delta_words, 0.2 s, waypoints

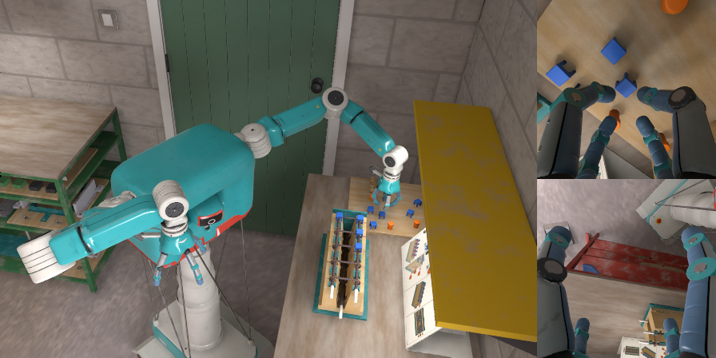R -206 919 810, 0 100 1, 68 -1 73, 126, tips 0 -73 123, 72 0 123, 0 72 123, -72 0 123. L 453 1202 1370, 0 100 1, 12 -1 99, 33, tips 0 23 123, 24 0 123, 0 -23 123, -24 0 124. Base. Camera 1287, 1 62 78, 100 -1 0

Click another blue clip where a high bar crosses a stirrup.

R right 0r500500500 L down 9 close 1t500499500i500500500m500500500r500500500 B500500500
